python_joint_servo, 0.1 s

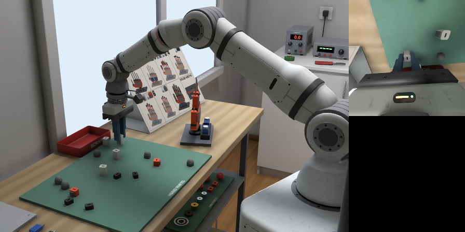R joints -13 57 65 0 58 -10, 731 149 44, -1 0 -100, -39 92 0, 20. Torso joints 475. Base. Camera -359 812 600, 72 -59 -36, -64 -77 0
arm.servo_j([-0.219, 0.990, 1.143, 0.000, 1.016, -0.183])
arm.gripper.move(0.020)
torso.move(0.475)
base.move(0.000, 0.000, 0.000)

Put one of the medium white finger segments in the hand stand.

arm.servo_j([-0.200, 0.926, 1.170, 0.001, 1.054, -0.167])
arm.gripper.move(0.000)
